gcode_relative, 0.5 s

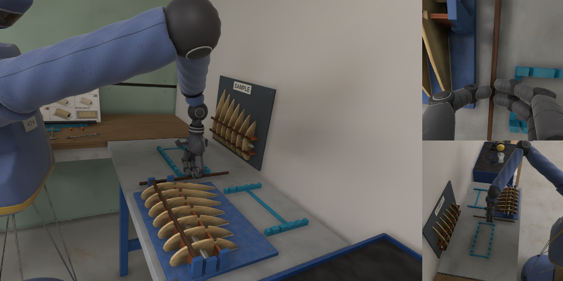R 700 -49 24, 1 -8 -100, -16 98 -8, 3, tips 0 -13 159, 15 12 160, -15 12 160. Base. Camera 439 -945 497, 32 89 -32, 95 -30 11

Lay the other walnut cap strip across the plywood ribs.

G91 G1 X-3.8 Y-14.7 Z70.9 A0.0 B0.3 C-5.2 S0.0
